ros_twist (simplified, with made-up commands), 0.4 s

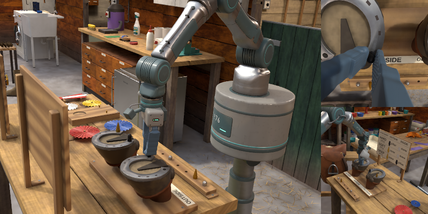R 624 296 138, 0 -1 -100, -16 -99 1, 12. Base. Camera 1004 1180 622, -40 -85 -34, -91 40 5

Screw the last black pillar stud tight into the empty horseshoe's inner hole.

twist: {linear: {x: -0.011, y: 0.008, z: 0.000}, angular: {x: 0.00, y: -0.01, z: -1.89}}
gripper: {position: 0.008}
cmd_vel: {linear: {x: 0.000, y: 0.000}, angular: {z: 0.000}}
